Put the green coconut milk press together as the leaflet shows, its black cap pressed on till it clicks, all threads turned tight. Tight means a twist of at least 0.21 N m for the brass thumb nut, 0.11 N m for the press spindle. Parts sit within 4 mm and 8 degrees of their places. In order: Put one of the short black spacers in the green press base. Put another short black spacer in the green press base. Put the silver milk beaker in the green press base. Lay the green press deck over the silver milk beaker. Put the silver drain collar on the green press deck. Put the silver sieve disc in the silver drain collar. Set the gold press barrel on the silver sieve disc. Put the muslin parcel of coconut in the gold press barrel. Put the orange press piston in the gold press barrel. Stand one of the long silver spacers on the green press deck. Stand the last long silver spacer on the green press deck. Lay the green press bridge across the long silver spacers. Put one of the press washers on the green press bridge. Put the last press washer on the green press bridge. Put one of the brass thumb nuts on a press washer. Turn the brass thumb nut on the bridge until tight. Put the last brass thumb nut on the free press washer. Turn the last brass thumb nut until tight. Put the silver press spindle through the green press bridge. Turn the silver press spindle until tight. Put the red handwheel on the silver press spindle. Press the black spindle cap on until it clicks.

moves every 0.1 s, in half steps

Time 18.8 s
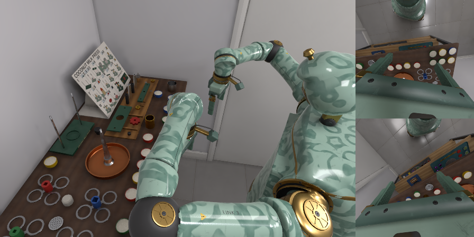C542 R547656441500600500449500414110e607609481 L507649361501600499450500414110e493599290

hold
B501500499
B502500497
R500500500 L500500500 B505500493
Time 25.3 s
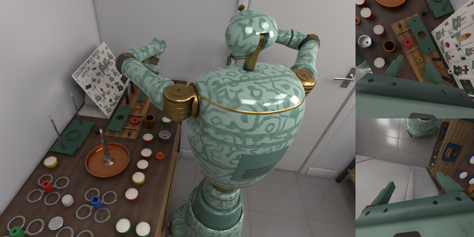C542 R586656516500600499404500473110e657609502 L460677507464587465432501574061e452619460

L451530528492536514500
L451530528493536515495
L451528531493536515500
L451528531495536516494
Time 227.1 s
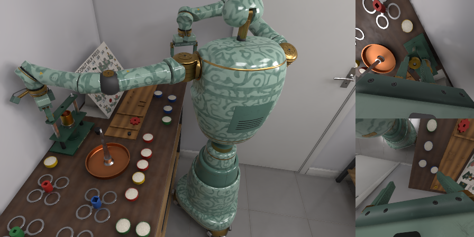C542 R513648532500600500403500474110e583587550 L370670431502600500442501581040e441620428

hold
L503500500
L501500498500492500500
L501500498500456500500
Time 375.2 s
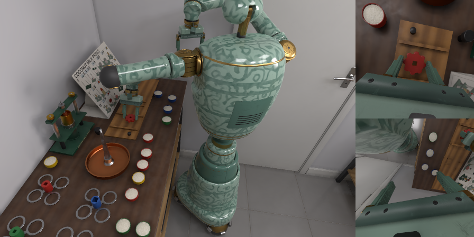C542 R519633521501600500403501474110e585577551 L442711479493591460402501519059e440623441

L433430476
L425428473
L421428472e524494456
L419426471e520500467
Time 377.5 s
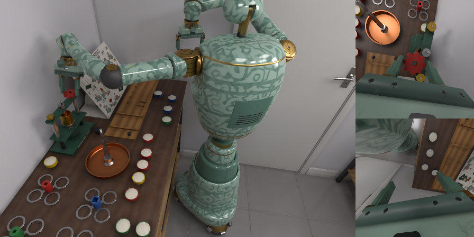C542 R519633521501600500403501474110e585577551 L385658458492591460402501520059e443618434

L487500490
L476500482
L467500477
L466500476
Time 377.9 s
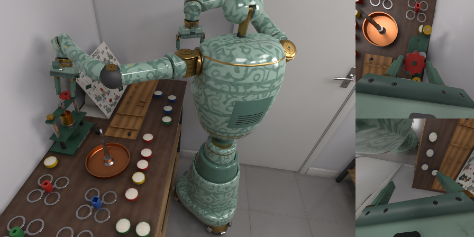C542 R519633521501600500403501474110e585577551 L380659455493591460402501519059e442619435

L467502477500498500500
L475504483
L485508491
L494510495e503510500
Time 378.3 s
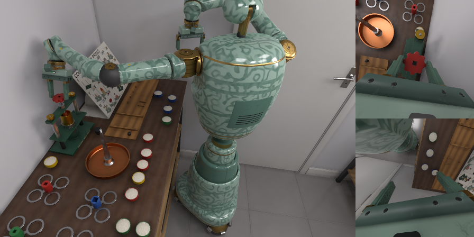C542 R519633521501600500403501474110e585577551 L374660451494591460402501518059e441619439

L500510497
L500512500
L500514500
L501514498
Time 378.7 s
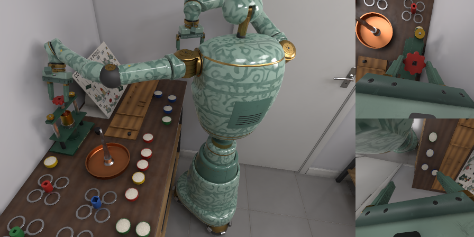C542 R519633521501600500403501474110e585577551 L374663451493591460402501519059e441620439

L503512500
L503508500
L500506500
L500502500
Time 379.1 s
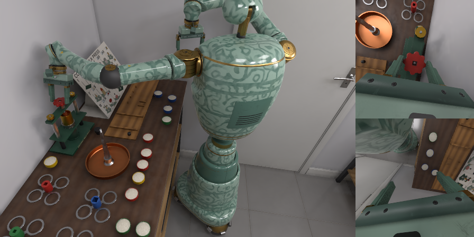C542 R519633521501600500403501474110e585577551 L374665451493591460402501519059e441621438

hold
hold
L503504500
L503508500
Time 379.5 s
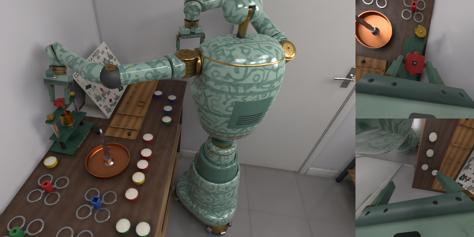C542 R519633521501600500403501474110e585577551 L374666451493591460402501519059e441621438

L500510500
L500510500
hold
hold
hold
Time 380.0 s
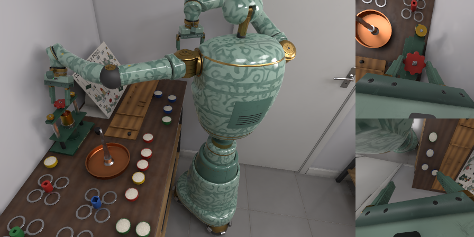C542 R519633521501600500403501474110e585577551 L374667451493591460402501518059e441621438

L501502498500500500513
hold
hold
hold
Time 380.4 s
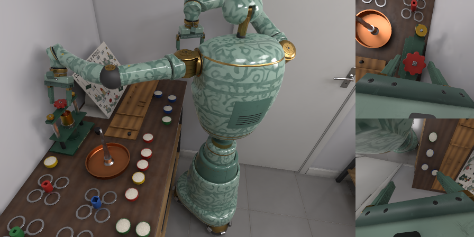C542 R519633521501600500403501474110e585577551 L374668451493591460402501519072e441621438

L502490501
L503476500
L513460500502498501497
L532450502503492500500
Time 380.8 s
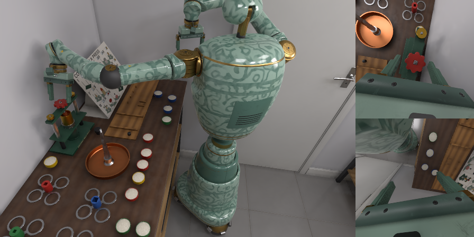C542 R519633521501600500403501474110e585577551 L376662451493592460402500517072e441620437

L556460506506484499500
L581488507507478498500
L596518506510474497500
L598544507510472497489
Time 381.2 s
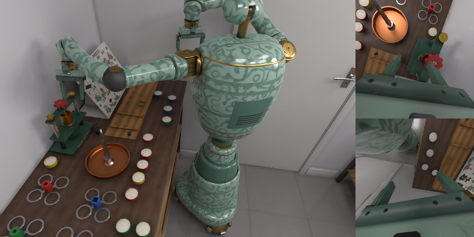C542 R519633521501600500403501474110e585577550 L393661452499594465400499502058e447616427

L595562508510472497484
L589572508510474497500e535510454
L588578507511476499495
L585580508511478499500
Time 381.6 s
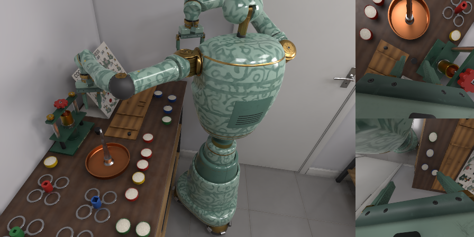C542 R519633521501600500403501474110e585577551 L411677454505596471401500484048e455617417

L585580508508478499495
L584580509508476499500e530524470
L584580509509476502495e533532470
L582580508509476502500e534534473
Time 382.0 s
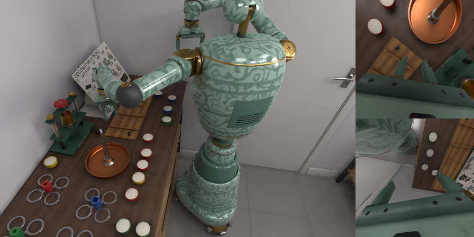C542 R519633521501600500403501474110e585577551 L427692455508597476405500469038e462621410

L581576507509478502496e533532477
L575570507509480502500e531530479
L564558506507484500500e527530485
Re502496497 L545542504504488501500e513514490
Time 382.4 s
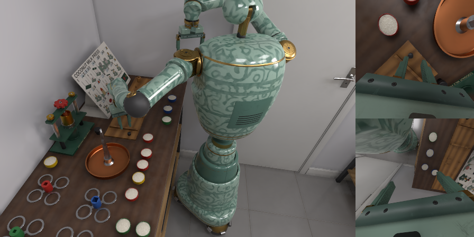C542 R519633521501600500403501474110e585577551 L442707456509598483410500455034e468628406

L526524502503492500500e504502498
L512508501e500496500
Le501500498
hold
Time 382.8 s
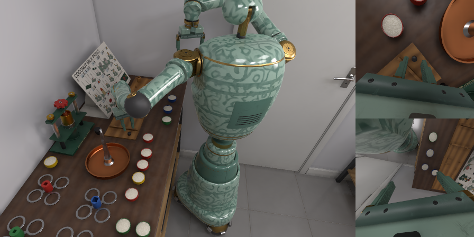C542 R519633521501600500403501474110e585577550 L446710457510598484412501452034e469628405

hold
hold
hold
L500506500e495496504
L500516500e488488506
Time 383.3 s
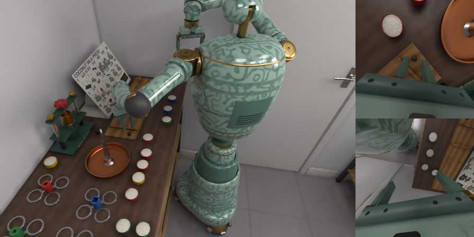C542 R519633521501600500403501474110e585577550 L446710457510598484412501452034e469628405

L500528500499500502500e483490509
L500536500
L499536502
L499528502
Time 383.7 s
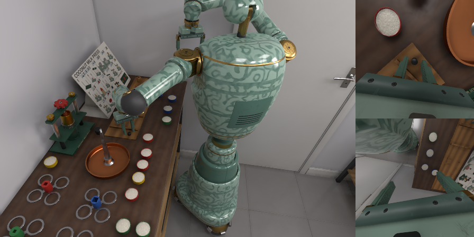C542 R519633521501600500403501474110e585576550 L446718457509598484412500452034e465628408

L500518500
L501508498
hold
L500500500
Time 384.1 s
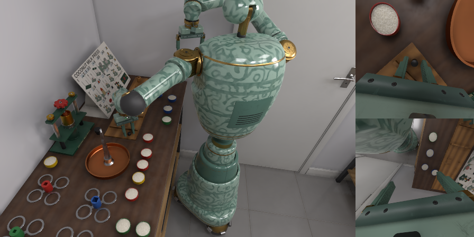C542 R519633521501600500403501474110e585576550 L445720457509598484412500452034e465629409

L500500500502500501467
hold
L500498500500500500500
hold
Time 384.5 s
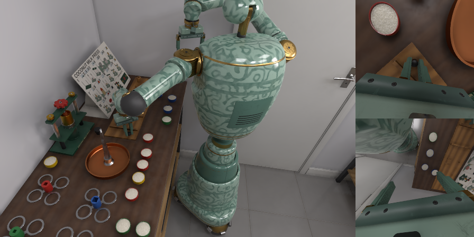C542 R519633521501600500403501474110e585576550 L445720457509598484412500452017e465629408

hold
hold
L498490499e504502498
L491476498500502500500e504496498
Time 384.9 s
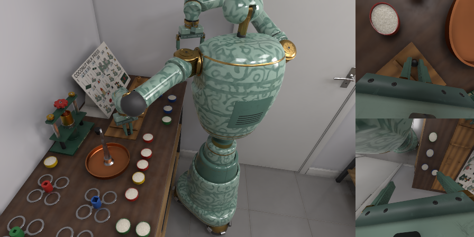C542 R519633521501600500403501474110e585576550 L445719457509598484412500452017e465629408

L477460497500506500500e502484497
L461446498500508500500e498476499
L444434494500510500500e497476500
L432424493500512500500e490472507
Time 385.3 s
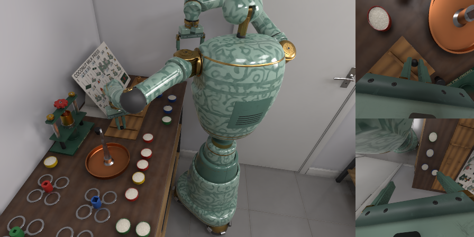C542 R519633521501600500403501474110e585577550 L435707456508598484409501458017e465625408

L425420493500514500500e487476510
L419420493499514502500e482478514
L419422493499514502500e479480517
L419420493500516500500e477480520
